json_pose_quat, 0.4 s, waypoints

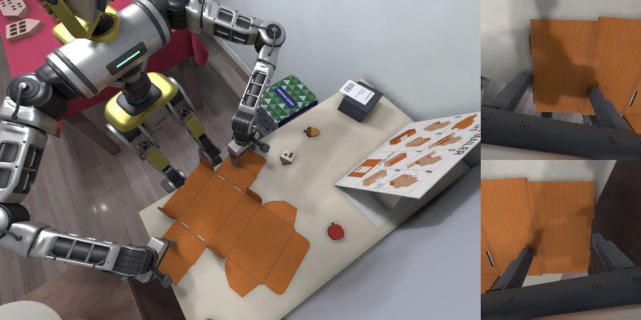R 457 -331 14, 0 5 -100, 30 -95 -5, 90. L 402 115 15, 1 -5 -100, -5 -100 5, 91. Base. Camera 680 -145 800, -32 27 -91, 74 68 -5
{"right": {"position": [0.457, -0.331, 0.014], "rotation": [0.025, -0.988, -0.151, -0.002], "gripper": 0.090}, "left": {"position": [0.402, 0.115, 0.015], "rotation": [0.024, 0.999, -0.027, 0.005], "gripper": 0.091}, "base": [0.000, 0.000, 0.000]}

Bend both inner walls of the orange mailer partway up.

{"right": {"position": [0.454, -0.323, 0.016], "rotation": [0.032, -0.986, -0.148, -0.075]}, "left": {"position": [0.401, 0.106, 0.016], "rotation": [0.021, 0.996, -0.021, 0.080], "gripper": 0.090}}
